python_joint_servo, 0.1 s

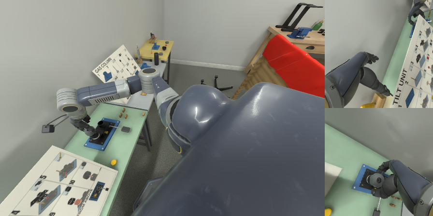R joints 29 80 -87 85 64 -78 47, 535 -89 121, -26 -5 -96, 95 17 -27, 54, tips 14 12 125, 24 81 125, 6 82 125, -10 41 59, -22 40 53. L joints 83 79 -44 110 92 -99 3, 387 345 325, 0 0 -100, -94 35 0, 96, tips 15 12 123, 21 -106 124, 4 -106 125, -13 -107 122, -28 -104 102. Torso joints 567. Base. Head -57 50. Camera 75 -64 624, 34 -54 -77, -84 -54 0
right.servo_j([0.505, 1.403, -1.515, 1.486, 1.120, -1.354, 0.821])
right.gripper.move(0.054)
right.move_thumb(0.014, 0.012, 0.125)
right.move_index(0.024, 0.081, 0.125)
right.move_middle(0.006, 0.082, 0.125)
right.move_ring(-0.010, 0.041, 0.059)
right.move_little(-0.022, 0.040, 0.053)
left.servo_j([1.449, 1.379, -0.773, 1.918, 1.612, -1.736, 0.049])
left.gripper.move(0.096)
left.move_thumb(0.015, 0.012, 0.123)
left.move_index(0.021, -0.106, 0.124)
left.move_middle(0.004, -0.106, 0.125)
left.move_ring(-0.013, -0.107, 0.122)
left.move_little(-0.028, -0.104, 0.102)
torso.move(0.567)
base.move(0.000, 0.000, 0.000)
head.move(-1.003, 0.876)

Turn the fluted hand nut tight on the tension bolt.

right.servo_j([0.540, 1.387, -1.492, 1.436, 1.284, -1.250, 0.259])
right.gripper.move(0.053)
right.move_thumb(0.015, 0.012, 0.125)
right.move_middle(0.006, 0.080, 0.125)
right.move_ring(-0.010, 0.040, 0.064)
right.move_little(-0.021, 0.039, 0.057)
left.servo_j([1.450, 1.375, -0.776, 1.920, 1.609, -1.735, 0.047])
torso.move(0.568)
head.move(-1.002, 0.876)
